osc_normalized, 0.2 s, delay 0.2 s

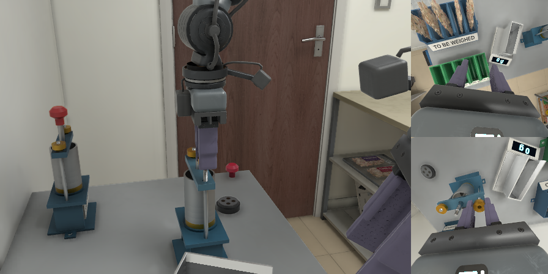R 464 25 235, 0 0 -100, 5 100 0, 25. L 392 370 284, 41 -19 -89, -42 -91 0, 50. Camera 588 614 496, -19 -92 -35, -98 21 -1

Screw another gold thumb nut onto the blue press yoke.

[-0.001, 0.000, -0.029, 0.000, 0.000, 0.000, 0.59, 0.000, 0.000, 0.000, 0.000, 0.000, 0.000, -0.07]
